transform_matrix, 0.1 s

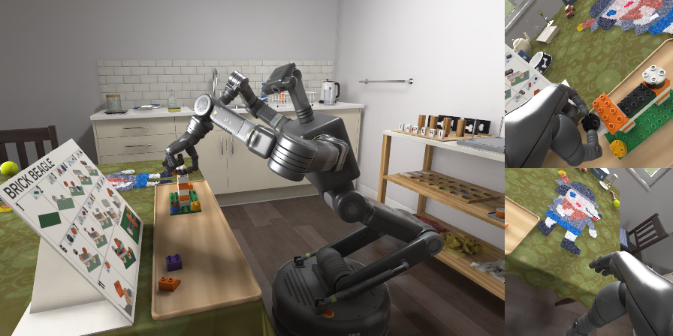R 474 -243 205, 0 0 -100, 100 0 0, 96, tips 15 -12 123, 21 106 124, 4 106 125, -13 107 122, -28 104 102. L 600 241 127, -4 -1 -100, -100 4 4, 15, tips 17 -25 107, 18 -66 108, 6 -45 62, -10 -43 56, -22 -41 51. Base. Camera 507 1195 403, -13 -96 -27, -99 14 -2
right matrix: 0.001 1.000 -0.003 0.474 1.000 -0.001 -0.001 -0.243 -0.001 -0.003 -1.000 0.205; gripper: 0.096; thumb: 0.015 -0.012 0.123; index: 0.021 0.106 0.124; middle: 0.004 0.106 0.125; ring: -0.013 0.107 0.122; little: -0.028 0.104 0.102
left matrix: -0.037 -0.999 -0.038 0.600 -0.999 0.038 -0.011 0.241 0.013 0.037 -0.999 0.127; gripper: 0.015; thumb: 0.017 -0.025 0.107; index: 0.018 -0.066 0.108; middle: 0.006 -0.045 0.062; ring: -0.010 -0.043 0.056; little: -0.022 -0.041 0.051
base: 0.000 0.000 0.000

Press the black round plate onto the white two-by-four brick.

right matrix: 0.001 1.000 -0.003 0.474 1.000 -0.001 -0.002 -0.244 -0.002 -0.003 -1.000 0.205
left matrix: -0.044 -0.998 -0.047 0.600 -0.999 0.045 -0.015 0.241 0.017 0.046 -0.999 0.125; gripper: 0.000; thumb: 0.018 -0.035 0.103; index: 0.019 -0.056 0.104; middle: 0.007 -0.044 0.063; ring: -0.010 -0.043 0.055; little: -0.021 -0.041 0.052
